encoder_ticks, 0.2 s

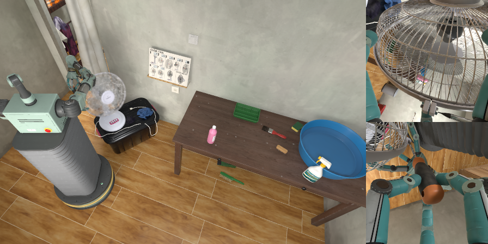R joints 78 6 -70 58 151 -142 -21, 506 -17 245, -45 11 -89, -56 74 38, 26, tips 0 -18 145, 19 12 146, -18 12 146. L joints 20 14 -43 70 -78 34 -52, 512 -64 24, 42 -88 -22, 76 21 62, 142, tips 0 89 142, 72 -42 144, -79 -47 140. Torso joints 393. Base. Camera -948 -871 1614, 61 -6 -79, -4 -100 4
2930,2121,1247,2703,3764,431,1809,26,0,-18,145,19,12,146,-18,12,146,2273,2203,1556,2847,1161,2438,1455,142,0,89,142,72,-42,144,-79,-47,140,393,0,0,2048

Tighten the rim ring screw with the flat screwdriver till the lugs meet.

2932,2122,1245,2714,3760,435,1815,11,3,2,134,-24,-3,112,24,-5,111,2275,2202,1555,2846,1159,2436,1457,142,0,86,143,72,-42,144,-72,-41,144,393,0,0,2048
